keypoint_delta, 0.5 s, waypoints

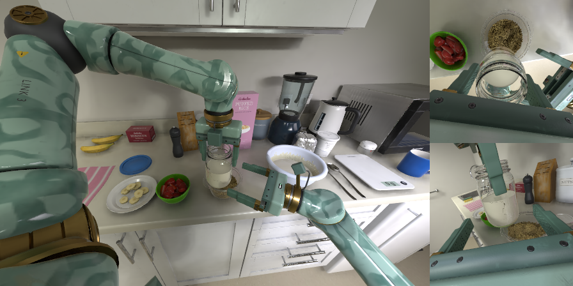R 73 310 302, -88 0 48, 48 0 88, 110. L 12 262 334, 3 100 5, 95 -1 -30, 81. Camera 454, 0 53 85, 100 0 0

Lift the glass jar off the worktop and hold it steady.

R447499525500499501500499500 L500498500490501503510501497
